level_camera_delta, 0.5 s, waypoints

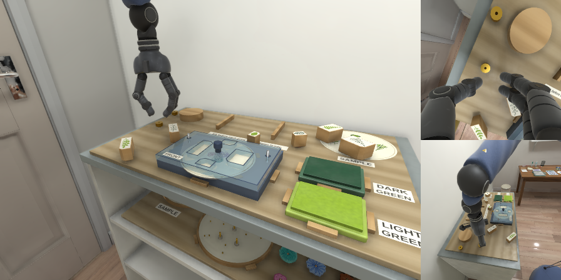R -177 196 664, 1 100 -1, 99 -1 -13, 34, tips 0 -29 176, 15 28 178, -15 28 178. Camera 276, -2 43 90, 100 5 0

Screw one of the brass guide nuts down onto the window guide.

R485512522501496501501t500500500i500500500m500500500
